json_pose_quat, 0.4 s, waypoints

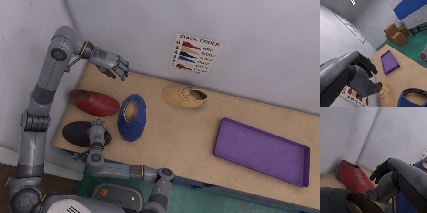R 457 138 152, 46 31 -83, 87 5 50, 26, tips 17 26 124, 25 68 124, 6 68 124, -15 69 121. L 588 12 515, 5 -35 -94, 4 94 -35, 25, tips 17 -26 123, 25 -68 125, 6 -68 125, -14 -68 121. Camera 190 -175 1221, 40 0 -92, 19 -98 9
{"right": {"position": [0.457, 0.138, 0.152], "rotation": [0.073, 0.629, 0.721, 0.281], "gripper": 0.026, "thumb": [0.017, 0.026, 0.124], "index": [0.025, 0.068, 0.124], "middle": [0.006, 0.068, 0.124], "ring": [-0.015, 0.069, 0.121]}, "left": {"position": [0.588, 0.012, 0.515], "rotation": [0.027, 0.015, 0.984, -0.177], "gripper": 0.025, "thumb": [0.017, -0.026, 0.123], "index": [0.025, -0.068, 0.125], "middle": [0.006, -0.068, 0.125], "ring": [-0.014, -0.068, 0.121]}}

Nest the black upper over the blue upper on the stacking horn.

{"right": {"position": [0.457, 0.138, 0.146], "rotation": [0.073, 0.631, 0.722, 0.274], "ring": [-0.014, 0.069, 0.121]}, "left": {"position": [0.588, 0.012, 0.514], "gripper": 0.026}}
